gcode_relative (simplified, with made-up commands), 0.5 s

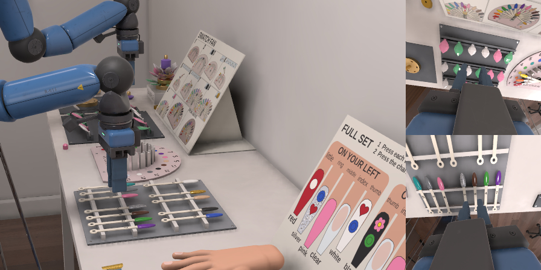R 332 -303 81, 0 1 -100, 12 -99 -1, 20. L 472 375 134, 1 -1 -100, 0 -100 1, 31. Base. Camera 148 -1572 594, 26 92 -31, 96 -27 1

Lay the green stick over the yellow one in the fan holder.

T1 G91 G1 X-6.3 Y-32.4 Z-26.1 A0.1 B0.0 C-5.7 S19.9
